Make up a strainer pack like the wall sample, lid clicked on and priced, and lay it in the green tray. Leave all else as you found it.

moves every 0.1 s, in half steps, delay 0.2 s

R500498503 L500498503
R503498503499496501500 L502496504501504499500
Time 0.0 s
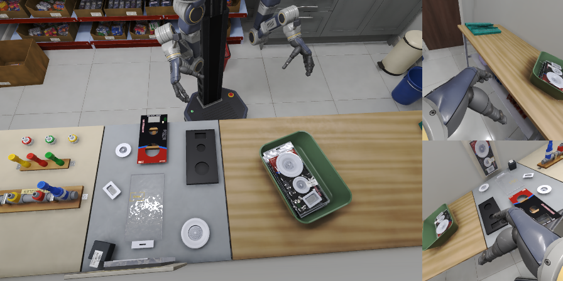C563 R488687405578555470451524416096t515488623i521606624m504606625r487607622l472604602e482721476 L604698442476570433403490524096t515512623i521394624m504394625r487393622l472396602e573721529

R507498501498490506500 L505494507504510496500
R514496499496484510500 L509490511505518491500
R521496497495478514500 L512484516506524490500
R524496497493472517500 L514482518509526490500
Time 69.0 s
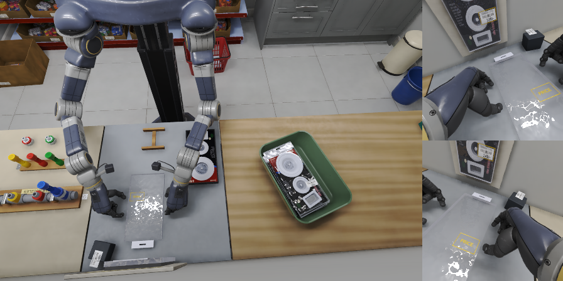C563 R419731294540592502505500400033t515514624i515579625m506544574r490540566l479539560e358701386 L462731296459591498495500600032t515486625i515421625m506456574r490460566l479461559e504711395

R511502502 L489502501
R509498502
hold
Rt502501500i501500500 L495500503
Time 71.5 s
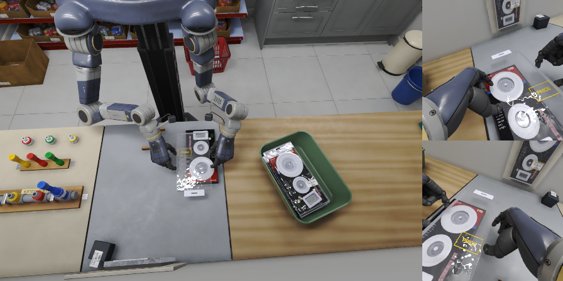C563 R469725341539592502505500400033t514514624i515580625m506544574r490540566l479539560e377710389 L508725344460592497494501600032t514486624i515420626m506456574r490460566l479461559e499721428

R526498525t507501501e517498493 L511500523
R514498515i501499501 L501500514
R507496507t507502501 Li501501499
Lt506500500
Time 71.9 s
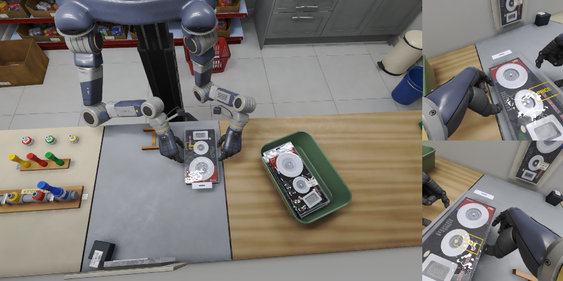C563 R475725348540592502505500400033t514514624i515579625m506544574r490540566l479539560e382710387 L515725350460592497494500600032t514486625i515421626m506456574r490460566l479461559e498721429

hold
hold
Lt507499500
hold
Rt508502500
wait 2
R503514505501500499500 L489516503
R502530507 L489532503501502501500t507499499
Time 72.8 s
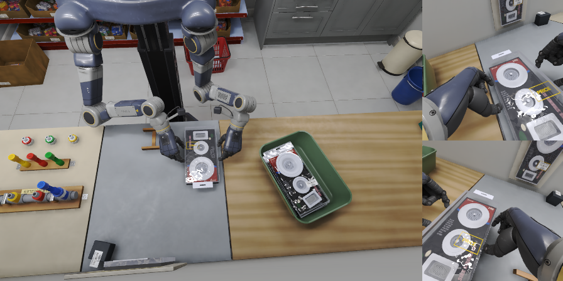C563 R476725348540592502505500400032t514514625i515579626m506544574r490540566l479539560e382710387 L515725350460592498494500600032t514486624i515421625m506456574r490460566l479461559e498721429

R503530505501500499500 L489532503
R503522505t508502499 L489524503500500503500
R502512504 L492514503t507499500
R499504504t508500499i501501499 L497504503t508501501i502500501
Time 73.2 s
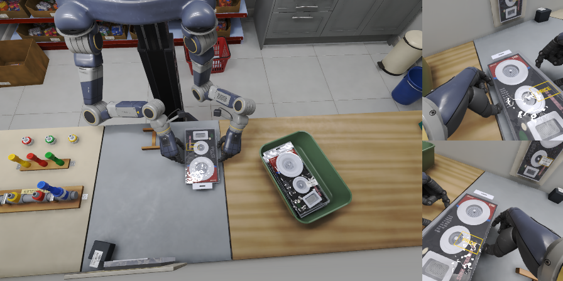C563 R475730348539592503505501400032t515514625i515579626m506544574r490540566l479539560e381711390 L515730350460592498495499600033t515486624i515420625m506456574r490460566l479461559e496721431

R493500502t508499500i501502499 L503500503i501499501
R489498501 L506498502t507502501
R487492502i499501500 L509494502i499499500
R487488502t502499501 L510488504t503501500
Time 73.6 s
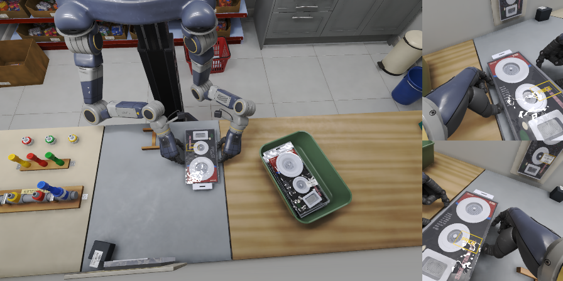C563 R474732348540592503506501400033t518514624i516580625m506544574r490540566l479539560e380712392 L515732351459591498495499600033t517487624i516420626m506456574r490460566l479461559e495721431

R489482501t498499501 L509482502500500500500t498500500
R493478502t494499500 L506478502t494500500
R499476501t494500500 L499476501t494500500
R507478501e507486474 L492478501
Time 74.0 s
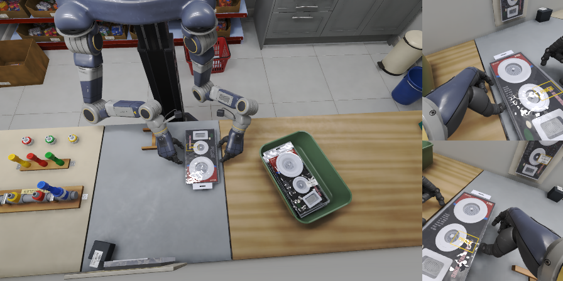C563 R472729349540592503505501400035t521513625i515581625m506544574r490540566l479539560e379712393 L517730351459591499495499600035t521488625i515419626m506456574r490460566l479461559e497721429

R514486502500500497500t498500500 L483484501500500503500t498500500
R521494503500500494500 L479492503499500504500
R524500503500500494500 L477500501498500506500
R523504504498500493500 L477504501498500506500
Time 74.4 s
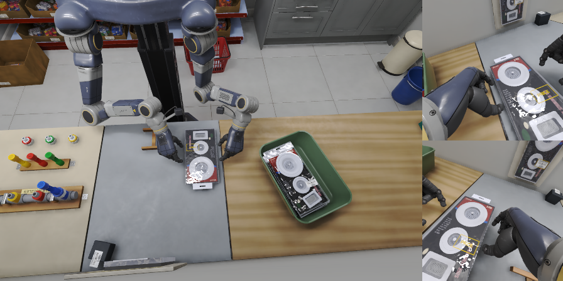C563 R473725348540592503505501400035t516512625i515581625m506544574r490540566l479539560e381710389 L516726351458591499495499600035t516488625i515419626m506456574r490460566l479461559e498721428

R519508503498500493500 L480508501499500504500
R516512503500500494500 L483510501499500504500
R511510502 L487510502
R506508502500500497500 L493508502
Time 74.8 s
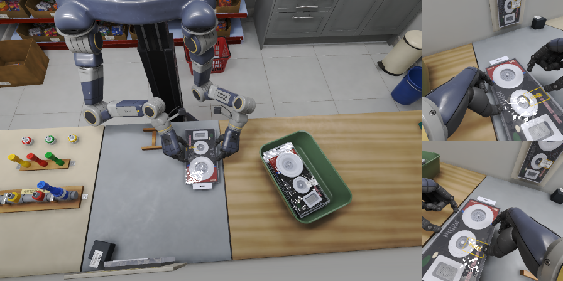C563 R479726349545589503505500400035t515512625i515581625m506544574r490540566l479539560e383711389 L511726351455589498495500600035t515488625i515419626m506456574r490460566l479461559e496721431

hold
hold
hold
hold
